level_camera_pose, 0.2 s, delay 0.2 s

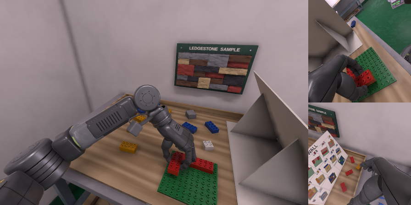R 594 32 161, -46 89 0, 39 21 90, 96, tips 15 -12 123, 21 106 124, 4 106 125, -13 107 122, -28 104 102. L 66 359 276, -1 100 0, -92 -1 39, 27, tips 15 -23 124, 24 -65 126, 7 -65 126, -10 -43 56, -22 -42 51. Base. Camera 428, 0 48 88, 100 1 0
R648508290454589500539521590096t500500500i500500500m500500500r500500500l500500500 L517590319499600500408499539027t500500500i500500500m500500500r500500500l500500500 B500500500

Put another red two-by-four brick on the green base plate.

L517596320502600500408502540012t502484496i499508498m500508497r500501500
